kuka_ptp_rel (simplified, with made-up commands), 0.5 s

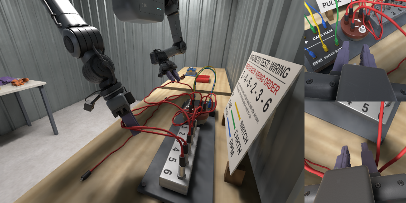R joints 33 77 -75 85 -23 5 41, 431 -509 143, 40 22 -89, 74 -64 18, 25. L joints 12 17 -97 104 67 -39 6, 313 -70 196, 78 -34 -52, -43 -90 -5, 25. Torso joints 693. Base. Camera 720 -769 396, -59 71 -39, 77 64 -2

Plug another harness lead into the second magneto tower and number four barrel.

R: PTP_REL {A1 0.57, A2 2.54, A3 -0.93, A4 2.74, A5 -2.88, A6 -3.40, A7 -9.37}
R: GRIP(25.0)
L: PTP_REL {A1 -0.30, A2 4.95, A3 -2.75, A4 9.25, A5 -2.29, A6 -5.99, A7 -5.61}
SET_torso({t1 -1.2})
SET_base({forward 1.3, left 0.9, turn_left 0.27})
